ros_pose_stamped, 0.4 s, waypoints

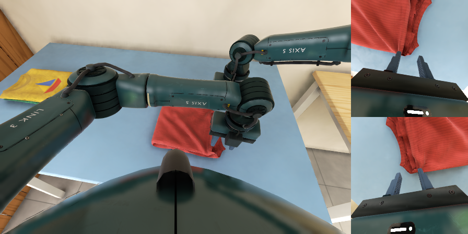R 491 -165 851, -5 6 -100, 21 98 5, 44. L 346 -140 851, 7 5 -100, -20 -98 -6, 44. Base. Head 0 52. Camera 104 0 1287, 62 0 -79, 0 -100 0
right_pose: {position: {x: 0.4910, y: -0.1649, z: 0.8508}, orientation: {x: -0.107, y: -0.993, z: -0.028, w: 0.027}}
right_gripper: {position: 0.0437}
left_pose: {position: {x: 0.3457, y: -0.1401, z: 0.8506}, orientation: {x: -0.994, y: 0.104, z: -0.034, w: 0.028}}
left_gripper: {position: 0.0438}
base: {forward: 0.0000, left: 0.0000, turn_left: 0.000}
head: {pan: 0.001, tilt: 0.907}

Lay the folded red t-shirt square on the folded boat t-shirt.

right_pose: {position: {x: 0.4941, y: -0.1414, z: 0.8326}, orientation: {x: -0.107, y: -0.994, z: -0.025, w: 0.011}}
right_gripper: {position: 0.0543}
left_pose: {position: {x: 0.3488, y: -0.1171, z: 0.8330}, orientation: {x: -0.994, y: 0.104, z: -0.025, w: 0.027}}
left_gripper: {position: 0.0545}
base: {forward: 0.0000, left: 0.0001, turn_left: 0.000}
head: {pan: 0.003, tilt: 0.907}
